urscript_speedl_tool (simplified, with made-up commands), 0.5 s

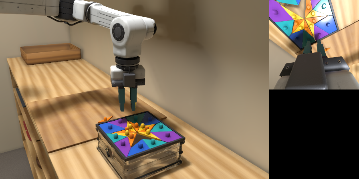R -16 307 643, 1 100 0, -99 1 -17, 22. Base. Camera 440, 1 37 93, 100 -2 0

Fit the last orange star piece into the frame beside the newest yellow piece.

speedl(in_tool([-0.210, 0.099, 0.098, 0.00, 0.00, -0.25]), a=5)
rq_move(194)
set_base([0.000, 0.000, 0.000])
